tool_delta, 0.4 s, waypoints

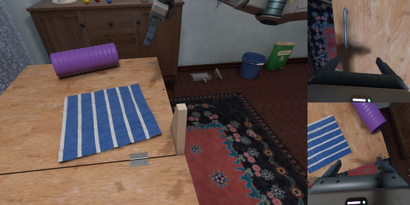R -19 221 652, -38 91 14, 9 -12 99, 110. L -116 347 -261, 0 100 0, -8 0 100, 110. Camera 1276, -1 64 77, 100 2 0

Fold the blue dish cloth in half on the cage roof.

R510494583508483498500 L500499500500500500500
